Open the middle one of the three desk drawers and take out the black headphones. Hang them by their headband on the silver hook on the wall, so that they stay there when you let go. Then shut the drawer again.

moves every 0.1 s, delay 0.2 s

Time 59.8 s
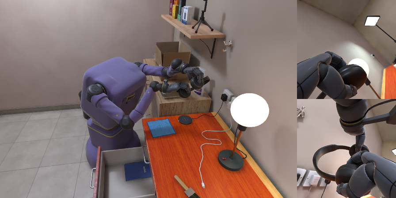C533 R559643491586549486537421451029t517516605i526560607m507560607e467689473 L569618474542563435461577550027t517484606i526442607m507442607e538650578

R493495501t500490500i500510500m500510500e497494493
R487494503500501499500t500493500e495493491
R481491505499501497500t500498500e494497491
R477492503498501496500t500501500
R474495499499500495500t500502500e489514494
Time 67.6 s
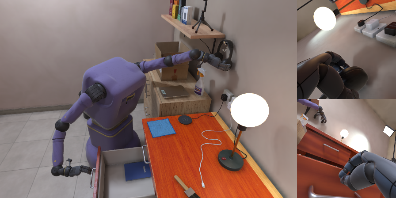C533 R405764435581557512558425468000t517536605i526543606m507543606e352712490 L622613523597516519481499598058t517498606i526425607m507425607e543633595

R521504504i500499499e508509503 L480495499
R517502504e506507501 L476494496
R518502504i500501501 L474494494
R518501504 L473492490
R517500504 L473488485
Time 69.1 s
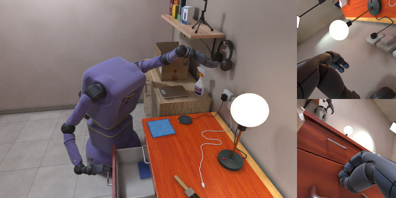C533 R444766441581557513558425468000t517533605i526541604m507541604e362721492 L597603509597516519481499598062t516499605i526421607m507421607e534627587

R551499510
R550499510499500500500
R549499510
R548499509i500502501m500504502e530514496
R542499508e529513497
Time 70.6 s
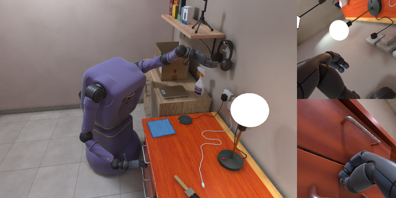C533 R497766450581558513558425469000t517533605i526541604m507541604e391733487 L596603509597516519481499598062t516499605i526421607m507421607e535627587

R508499502
R508500503t501503499i500503502
R509500503t501503499
Ri500505503
Rm500507504
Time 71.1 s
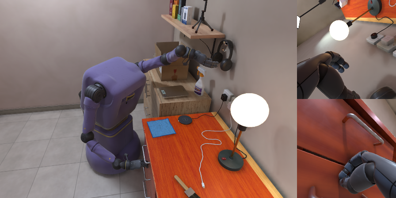C533 R499766450581557512558425469000t517532605i526538603m507539603e393734486 L596603509597516519481499598062t516499605i526421607m507421607e535627587

hold
hold
Rt500504499
hold
Rt500503499 L501500502
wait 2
Rm500508504 L500499502
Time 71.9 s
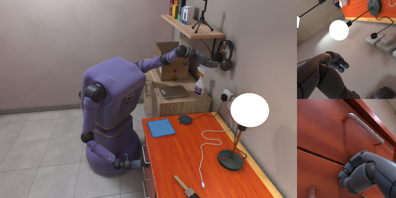C533 R500766450581557513558425469000t517531605i526538602m507538602e393733486 L597603509597516519481499598062t516499605i526421607m507421607e535627587

Ri500507503
R506500504
R501499503t500498500i500513505m500514505
R493497501t500488500i500523505m500522505
R482493499t500481500i500525504m500523504
R472490497i500520502m500522502
R465491495i500514500
R464490495t500497501i500506500 L499499502
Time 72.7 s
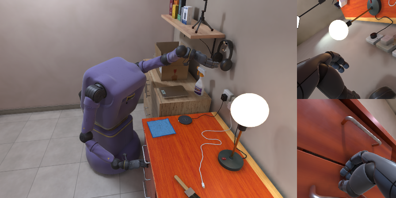C533 R494764449581558512558425469025t517519605i526559607m507559607e386732486 L597603509597516519481499598062t516499605i526421607m507421607e535627587

R467491495t500500501i500502500m500502500
R472492496 L500499502
R479494498t500501500i500499500m500499500e488495503
R487496499e494498502
R494497500t500501500e499500500
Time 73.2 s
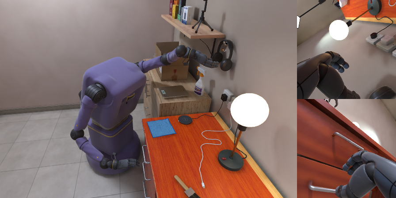C533 R477760447581558512558425469038t517513606i526567607m507567607e373727488 L597603509597516519481499598062t516499605i526421607m507421607e535627587

R498498500t500501500i500499500m500499500
hold
hold
hold
L499499502
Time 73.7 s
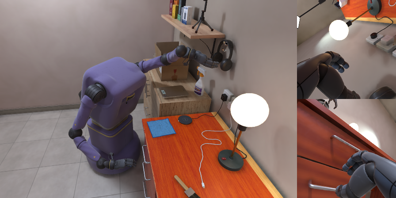C533 R474760446581558512558425469036t517514606i526566607m507566607e372727488 L597603509597516519481499598062t516499605i526421607m507421607e535627587

hold
hold
hold
hold
hold
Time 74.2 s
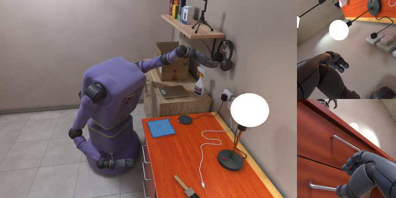C533 R474760446581558512558425469036t517514606i526566607m507566607e372727488 L597603509597516519481499598062t516499605i526421607m507421607e535627587

done
